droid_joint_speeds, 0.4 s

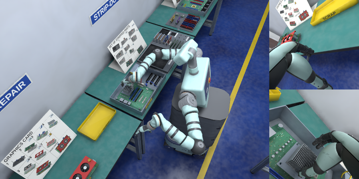R joints 109 12 -72 69 89 -111 124, 586 124 82, 0 0 -100, 98 -18 1, 66, tips 12 0 105, 18 78 105, 3 78 105. L joints -44 68 72 138 100 -96 78, 319 489 113, 0 0 -100, -87 -50 0, 81, tips 13 10 103, 18 -89 104, 3 -90 105. Torso joints 143. Base. Camera 81 1096 1511, 24 -54 -80, -94 -33 -6

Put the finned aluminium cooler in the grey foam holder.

[-0.09, -0.03, -0.05, -0.01, -0.11, 0.08, 0.01, 0.19, 0.000, 0.000, 0.000, 0.000, 0.000, 0.000, 0.000, 0.000, 0.000, 0.00, 0.00, 0.00, 0.00, 0.00, 0.00, 0.00, 0.00, 0.000, 0.000, 0.000, 0.000, 0.000, 0.000, 0.000, 0.000, 0.000, 0.000, 0.000, 0.000, 0.000]
